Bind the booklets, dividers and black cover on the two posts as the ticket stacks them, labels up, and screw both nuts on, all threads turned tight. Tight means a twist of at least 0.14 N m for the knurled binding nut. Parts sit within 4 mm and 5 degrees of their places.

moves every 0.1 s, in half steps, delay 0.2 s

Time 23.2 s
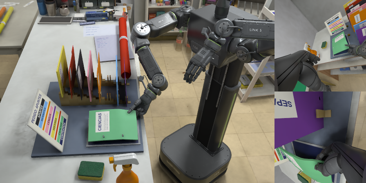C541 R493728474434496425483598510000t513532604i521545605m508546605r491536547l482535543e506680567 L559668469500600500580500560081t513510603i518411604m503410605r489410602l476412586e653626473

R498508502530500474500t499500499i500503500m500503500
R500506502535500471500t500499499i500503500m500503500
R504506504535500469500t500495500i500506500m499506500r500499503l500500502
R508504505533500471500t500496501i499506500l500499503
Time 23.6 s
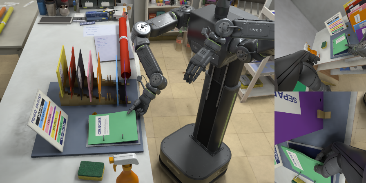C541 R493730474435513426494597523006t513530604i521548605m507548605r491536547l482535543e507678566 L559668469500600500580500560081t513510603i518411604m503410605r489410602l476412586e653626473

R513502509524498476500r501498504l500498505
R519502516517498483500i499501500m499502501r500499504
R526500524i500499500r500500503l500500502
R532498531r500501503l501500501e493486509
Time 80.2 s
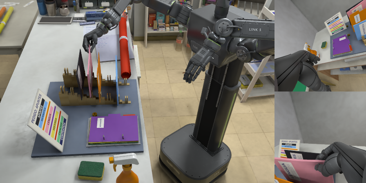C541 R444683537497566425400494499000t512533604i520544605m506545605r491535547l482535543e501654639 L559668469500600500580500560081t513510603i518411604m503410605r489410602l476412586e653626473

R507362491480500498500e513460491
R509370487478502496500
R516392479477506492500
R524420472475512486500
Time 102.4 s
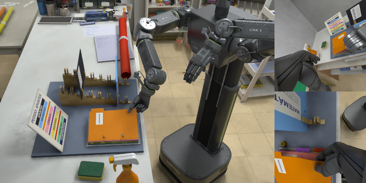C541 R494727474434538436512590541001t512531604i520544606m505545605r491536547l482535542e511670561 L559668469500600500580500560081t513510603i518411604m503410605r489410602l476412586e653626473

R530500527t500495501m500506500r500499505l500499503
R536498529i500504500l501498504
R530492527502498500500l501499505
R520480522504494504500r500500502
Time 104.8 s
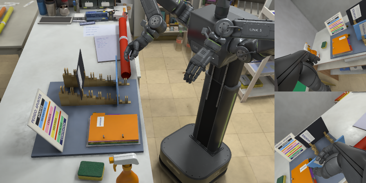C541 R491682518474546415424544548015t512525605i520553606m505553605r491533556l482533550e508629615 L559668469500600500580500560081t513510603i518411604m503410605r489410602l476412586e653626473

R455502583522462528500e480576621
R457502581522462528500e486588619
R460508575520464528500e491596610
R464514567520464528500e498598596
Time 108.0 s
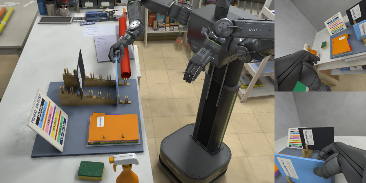C541 R476703540497568427400494499014t512526605i520553606m505552605r491533555l482533550e502663647 L559668469500600500580500560081t513510603i518411604m503410605r489410602l476412586e653626473

Rt500507500i500494500m500494500
Rt500506500i500494500m500494500
Rt501510497i499494498m500496498
Rt504528485i496486493m499488492r500501498l500500498
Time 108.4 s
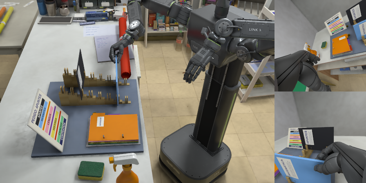C541 R476703540497568427400494499003t512531606i521547607m505547606r491533556l482533550e502663647 L559668469500600500580500560081t513510603i518411604m503410605r489410602l476412586e653626473

Rt507542471i494480488m498481487r500500497l501500498
Rt508544466i494477486m498479485
Ri495476486m497478485r500500498l501501498
Rt508543468r500500498
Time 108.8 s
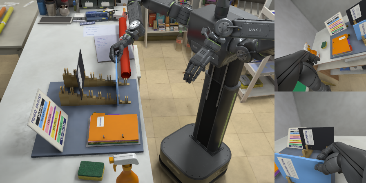C541 R476703540497568427400494499000t512534604i520546605m506546605r491534553l482533548e502663647 L559668469500600500580500560081t513510603i518411604m503410605r489410602l476412586e653626473

Rr500500498l500500498
hold
Rr500500498l500500498
R502498500
hold
Rr500501498l500501499
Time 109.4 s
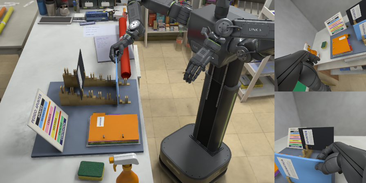C541 R476703540497568427400494499000t512534604i520546605m506546605r492534549l482533544e502663647 L559668469500600500580500560081t513510603i518411604m503410605r489410602l476412586e653626473

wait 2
R502492500
R502482500r500501499l500501499
R502464500
R504446500498500500500e508474505
R504422500494500500500
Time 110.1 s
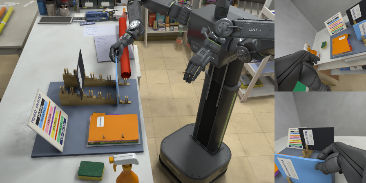C541 R475702540497568427400494499000t512534604i520546606m506546605r492535548l482535543e502663647 L559668469500600500580500560081t513510603i518411604m503410605r489410602l476412586e653626473

R504400498492500499500
R502382496488500501500
R502370494484500499500
R503366492480500498500
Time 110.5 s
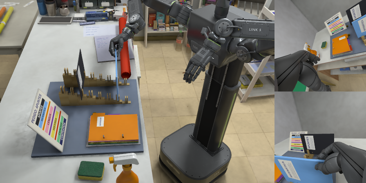C541 R476689539497566425400495499000t512534604i520546606m506546605r492535547l481535543e504658648 L559668469500600500580500560081t513510603i518411604m503410605r489410602l476412586e653626473

R505368490478502496500e512460497
R507388483478506494500e507460487
R510410475477510488500
R513444465475514482500
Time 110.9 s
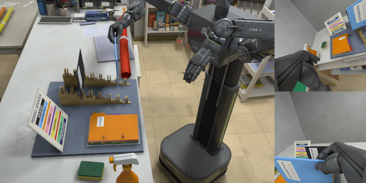C541 R476669538497558419400496500000t512534604i520546606m506546605r492535547l481535543e505652648 L559668469500600500580500560081t513510603i518411604m503410605r489410602l476412586e653626473

R516470455472520476500
R518494449472522472500
R519506445470526469500
R519510443471526467500
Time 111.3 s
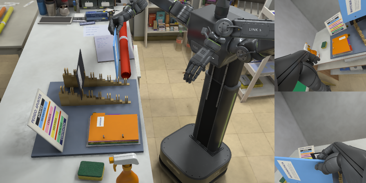C541 R477659531496547412401507509000t512534604i520546606m506546605r492535547l481535543e504648641 L559668469500600500580500560081t513510603i518411604m503410605r489410602l476412586e653626473

R519512443471526467500
R521514443471526467500
R521514443471526467500e488486427
R521514443471526467500t509542468m498477484r500501499
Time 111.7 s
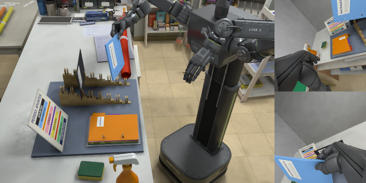C541 R480661522490534407406527520000t512534604i520546606m506546605r492535547l481535543e501646631 L559668469500600500580500560081t513510603i518411604m503410605r489410602l476412586e653626473

R521514442471526467500
R523518442471526467500
R523526440471526467500
R525538438471526467500
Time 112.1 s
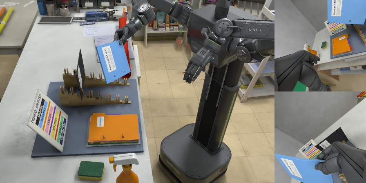C541 R482663512481522404416547527000t512534604i520546606m505546605r492536547l481535543e499644619 L559668469500600500580500560081t513510603i518411604m503410605r489410602l476412586e653626473

R527552434471526467500
R530566432471526465500e498520404
R532576430471526465500e506514400
R534582429471528465500e514510397
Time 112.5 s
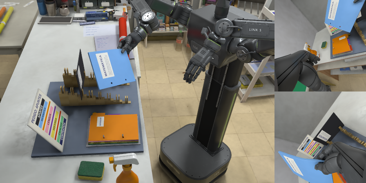C541 R486669502470511405430565529000t512534604i520546606m505546605r492536547l481535543e498647605 L559668469500600500580500560081t513510603i518411604m503410605r489410602l476412586e653626473

R534586429471526467500e521514395
R534586429471526467500e520528397
R534586431471526467500m499478485e526528400
R532586432473526468500e526540406
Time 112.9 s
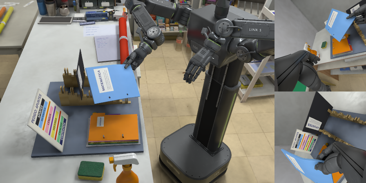C541 R490682490457503410448581527000t512534604i520546606m505546605r492536547l481535543e501649588 L559668469500600500580500560081t513510603i518411604m503410605r489410602l476412586e653626473

R529586436473524468500e525552414
R520586447474522470500
R513584459476520474500
R502582476480518476500
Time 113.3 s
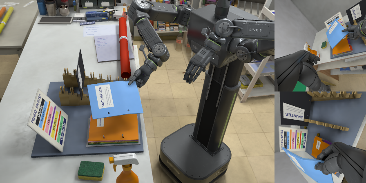C541 R494696479445498416467592519000t512534604i520546606m505546605r492536547l481535543e505656574 L559668469500600500580500560081t513510603i518411604m503410605r489410602l476412586e653626473

R495580488484516481500
R490574497485514483500
R490566501487510487500
R492550501491508489500
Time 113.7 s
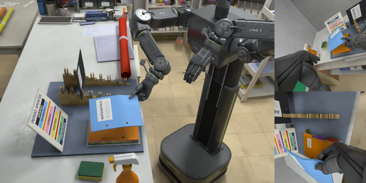C541 R494709474437497423481598512000t512534604i520546606m505546605r492536547l481535543e505667569 L559668469500600500580500560081t513510603i518411604m503410605r489410602l476412586e653626473

R494534502
R496518504496504496500
hold
R500502504498500500500
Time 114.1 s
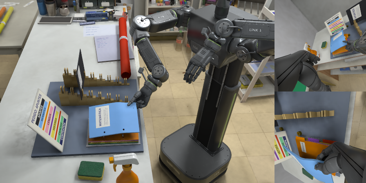C541 R493717474433497426487599508000t512534604i520546606m505546605r492536547l481535543e505672569 L559668469500600500580500560081t513510603i518411604m503410605r489410602l476412586e653626473

hold
Ri494476486m499479486
hold
hold
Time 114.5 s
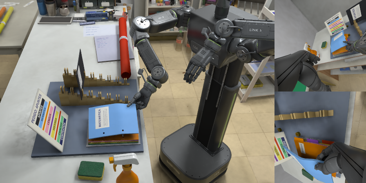C541 R493718474433497426488599507000t512534604i520546606m505546605r492536547l481535543e505673569 L559668469500600500580500560081t513510603i518411604m503410605r489410602l476412586e653626473

hold
hold
R500496506
hold
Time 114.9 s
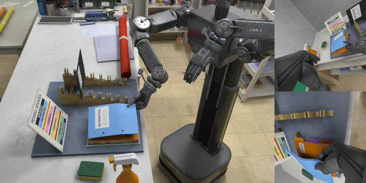C541 R493718474433497426488599507000t512534604i521546605m505546605r492536547l481535543e505673569 L559668469500600500580500560081t513510603i518411604m503410605r489410602l476412586e653626473

hold
hold
hold
R500502504500498502500
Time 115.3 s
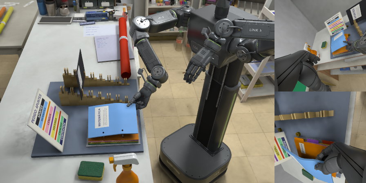C541 R493718474433497426488599507000t512534604i521546605m505546605r492536547l481535543e505673569 L559668469500600500580500560081t513510603i518411604m503410605r489410602l476412586e653626473

R498504504
R498510504500498502500
R498512504502498500500e502500496
R502512502508500497500
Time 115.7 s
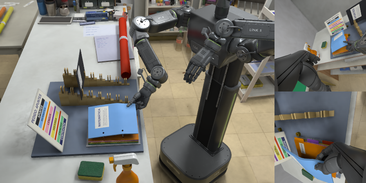C541 R492719474433497425487599507000t512534604i521546605m505546605r492536547l481535543e505673569 L559668469500600500580500560081t513510603i518411604m503410605r489410602l476412586e653626473

R504508500515502493500
R506506500519504492500
R506506498523506490500
R508506499523506488500
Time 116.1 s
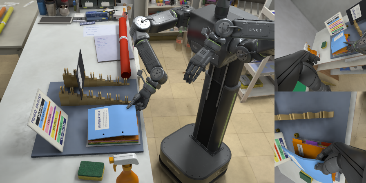C541 R492721474433503426490599514000t512534604i521546605m505546605r492536547l481535543e506672568 L559668469500600500580500560081t513510603i518411604m503410605r489410602l476412586e653626473

R508506501523508488500
R508506501523508488500
R508506501523508488500
hold
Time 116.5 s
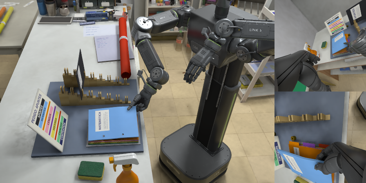C541 R493723473431517430497596527000t512534604i521546605m505546605r492536547l481535543e508671564 L559668469500600500580500560081t513510603i518411604m503410605r489410602l476412586e653626473

hold
R504500502504500498500
hold
R502498504
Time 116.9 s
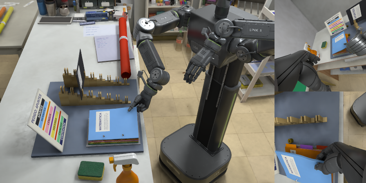C541 R494724473430525433501594534000t512534604i521546605m505546605r492536547l481535543e510671562 L559668469500600500580500560081t513510603i518411604m503410605r489410602l476412586e653626473

hold
Rt505535479i495481490m499484491
R502500504500500498500t501513495i498493497m500494497
R500502504502500496500t500499500i500501500m500501500
R500508502507500493500t500499500
R502512502511500489500t500499500i500502500m499502500
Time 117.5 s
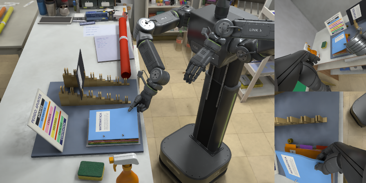C541 R494724473430526433502594534001t512532605i520546605m505546605r492536547l481535543e510671562 L559668469500600500580500560081t513510603i518411604m503410605r489410602l476412586e653626473

R504512504513500487500t500499500i500502500m500502500
R507510507513500485500t500494500i500505500m500506500r500499501l500500501
R513506513511500489500i500506499m500506500l500500502e504496494
R521504518i499505499m500504500r500500504l500499503e502486500
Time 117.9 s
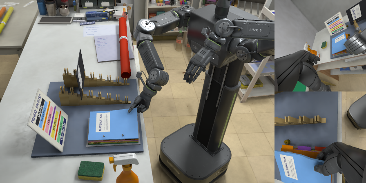C541 R494726473432534435507592540006t512530605i521549606m505549605r492536547l481535543e511672561 L559668469500600500580500560081t513510603i518411604m503410605r489410602l476412586e653626473

R530502527i499504499m500501500r500499503l501498505e500476502
R536500531t501500499i499500500r500499506l501499503e498474506
R528492528502498502500i500498501l500500502
R518480524506494504500m501501501r500499504l500500501
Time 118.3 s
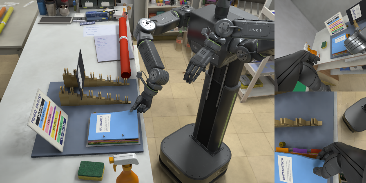C541 R498727476434539436511590543016t512525605i520556605m505552605r492535550l482534547e511669561 L559668469500600500580500560081t513510603i518411604m503410605r489410602l476412586e653626473

R512462523509488509500r500500502l500500501e499460510
R510444529513480513500e503434514
R511426535516474519500l500500501e506416521
R511412543520468524500l501499501e512400529
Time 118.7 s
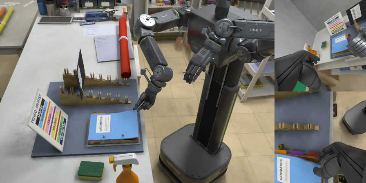C541 R501725479435539435507589545015t513526604i520554606m506554606r492534555l482534548e510666562 L559668469500600500580500560081t513510603i518411604m503410605r489410602l476412586e653626473

R510404545522466526500e513400535
R510400547522464528500m499499499e521396540
R504400548522466528500e522398548
R494402554522466528500e517408558
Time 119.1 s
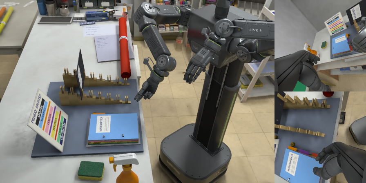C541 R503710485442538428486583554015t513526604i520553606m506554606r492534555l482533550e512647569 L559668469500600500580500560081t513510603i518411604m503410605r489410602l476412586e653626473

R473404556522466526500
R455408561522466526500
R432412565522466526500
R416416569520468526500
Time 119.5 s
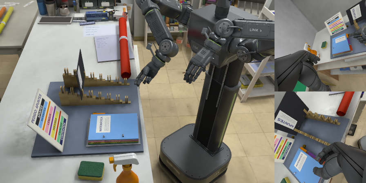C541 R502695493451539422463572559015t513526604i520553606m505553605r492534555l483533550e513633580 L559668469500600500580500560081t513510603i518411604m503410605r489410602l476412586e653626473

R406424573520468526500
R400430574520468526500
R395442576522468526500
R391454577522466526500
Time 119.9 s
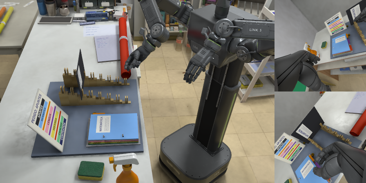C541 R489682503461542418443559558015t513526604i520553606m505553605r492534555l483533550e510629597 L559668469500600500580500560081t513510603i518411604m503410605r489410602l476412586e653626473

R389468579522466528500
R389478579522464528500e469548604
R387486581522464528500e470558600
R387488581522464528500e470570594
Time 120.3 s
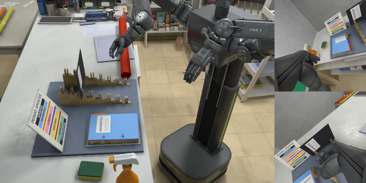C541 R472675515470547417425543551015t513526604i520553606m505553605r492534555l483533550e506632614 L559668469500600500580500560081t513510603i518411604m503410605r489410602l476412586e653626473

R387490581522464530500
R389490581522464530500
R395496576522464530500e491556563
R406502569522464530500e492552550
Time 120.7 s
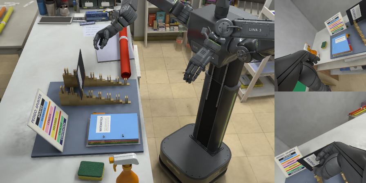C541 R456673526478552418413527540015t513526604i520553606m505553605r492534555l483533550e502640626 L559668469500600500580500560081t513510603i518411604m503410605r489410602l476412586e653626473

R419514558522464530500
R434522547522466530500
R451530534520468526500
R466530523518472524500
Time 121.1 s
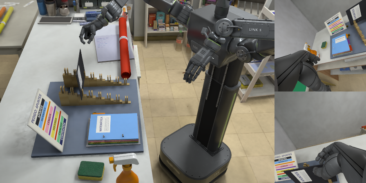C541 R439674538487560421402506521015t513526604i520553606m505553605r492534555l483533550e501650636 L559668469500600500580500560081t513510603i518411604m503410605r489410602l476412586e653626473

R479526514514478519500
R487520509511484513500
hold
R500506504
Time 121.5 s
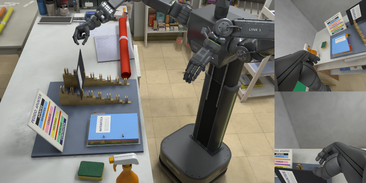C541 R433679542491566426400493506015t513526604i520553606m505553605r492534555l483533550e500653637 L559668469500600500580500560081t513510603i518411604m503410605r489410602l476412586e653626473

R502502502500498502500
hold
hold
hold
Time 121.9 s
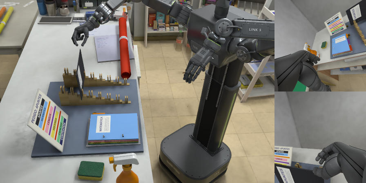C541 R432681542492568427400491503015t513526604i520553606m505553605r492534555l483533550e500653638 L559668469500600500580500560081t513510603i518411604m503410605r489410602l476412586e653626473

hold
hold
R504498500
R504498498
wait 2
R504498500
hold
